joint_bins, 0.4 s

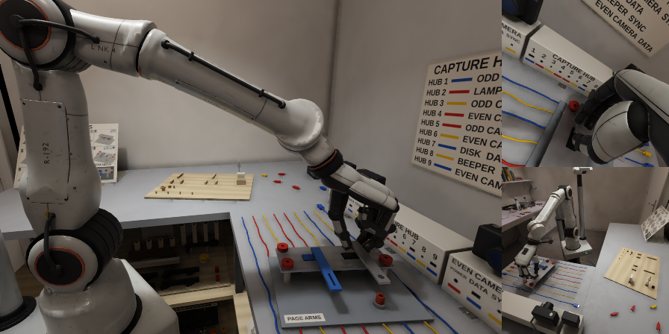R joints 41 -3 119 -16 29 5, 484 -358 78, 3 -3 -100, 69 -73 4, 15, tips 21 47 176, 34 83 178, 9 84 178, -14 60 80, -31 59 72. Torso joints 333. Base. Camera -17 -500 380, 71 65 -27, 67 -74 0

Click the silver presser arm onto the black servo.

125 132 124 115 134 135 1 128 128 128 128 128 128 128 128 128 128 128 128 128 128 128 128 128 128 128
